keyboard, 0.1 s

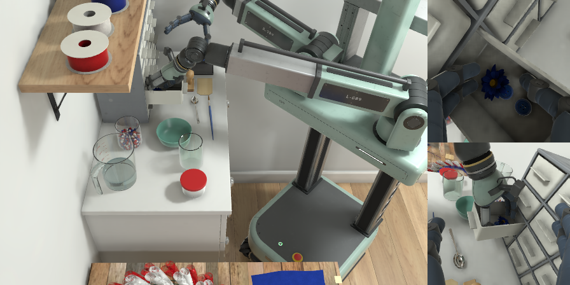R -79 842 1238, -42 32 -85, -88 -37 30, 126, tips 0 -75 146, 12 74 147, -12 74 147. L -177 967 1139, -56 80 23, 74 35 57, 48, tips 0 34 146, 12 -29 146, -12 -33 147. Camera 1083, 1 74 67, 100 -1 0

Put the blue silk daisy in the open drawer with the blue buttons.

L> d4 r12 s1 z4
